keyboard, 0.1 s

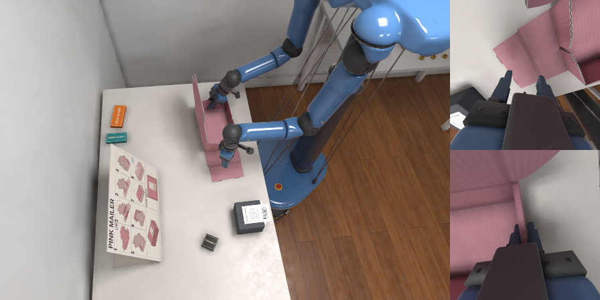R -6 1365 1048, -48 88 -5, -23 -8 97, 16. L 84 1313 703, -1 100 1, 44 0 90, 53. Base. Camera 2180, 5 87 50, 100 -5 0

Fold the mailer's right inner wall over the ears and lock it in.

R> a1 f3 x7 L> d4 f10 s17 q6
